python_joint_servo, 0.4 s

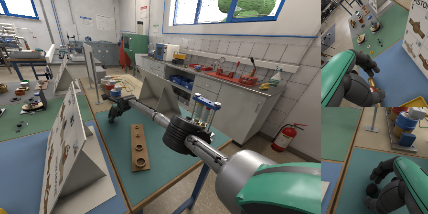R joints 80 18 -59 33 61 -43 34, 786 -191 23, 14 39 -91, 96 -28 3, 36, tips 15 22 124, 23 73 125, 6 72 125, -10 40 66, -21 39 60. L joints 129 55 -86 103 87 -90 48, 517 204 346, 0 -1 -100, -100 0 0, 37, tips 15 -21 124, 24 -73 126, 6 -73 125, -10 -40 66, -21 -39 59. Torso joints 221. Base. Head -36 21. Camera 145 -54 458, 69 -54 -48, -58 -81 9
right.servo_j([1.391, 0.317, -1.022, 0.584, 1.062, -0.754, 0.597])
right.gripper.move(0.036)
right.move_thumb(0.015, 0.022, 0.124)
right.move_index(0.023, 0.073, 0.125)
right.move_middle(0.006, 0.072, 0.125)
right.move_ring(-0.010, 0.040, 0.066)
right.move_little(-0.021, 0.039, 0.060)
left.servo_j([2.260, 0.958, -1.495, 1.792, 1.511, -1.568, 0.837])
left.gripper.move(0.037)
left.move_thumb(0.015, -0.021, 0.124)
left.move_index(0.024, -0.073, 0.126)
left.move_middle(0.006, -0.073, 0.125)
left.move_ring(-0.010, -0.040, 0.066)
left.move_little(-0.021, -0.039, 0.059)
torso.move(0.221)
base.move(0.000, 0.000, 0.000)
head.move(-0.621, 0.373)

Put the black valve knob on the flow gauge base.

right.servo_j([1.385, 0.302, -1.021, 0.554, 1.058, -0.735, 0.594])
right.move_index(0.023, 0.072, 0.125)
right.move_ring(-0.010, 0.040, 0.067)
left.servo_j([2.260, 0.957, -1.495, 1.792, 1.511, -1.568, 0.837])
left.move_thumb(0.015, -0.020, 0.124)
left.move_index(0.024, -0.072, 0.126)
